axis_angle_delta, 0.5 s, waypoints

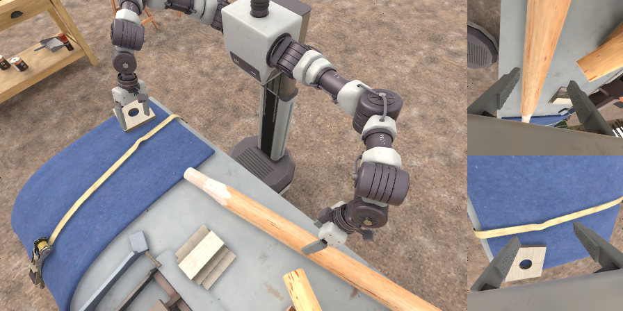R 615 -79 174, 30 10 -95, 90 31 31, 104. L 443 641 128, 32 -18 -93, 93 26 27, 91. Camera 694 645 875, -30 -42 -85, -76 65 -6

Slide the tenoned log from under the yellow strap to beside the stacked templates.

right position: 0.0 0.0 0.0; rotation: 0.91 0.41 0.01 0.8
left position: -0.3 -0.4 -7.5; rotation: 0.87 0.13 0.48 3.0; gripper: 9.1
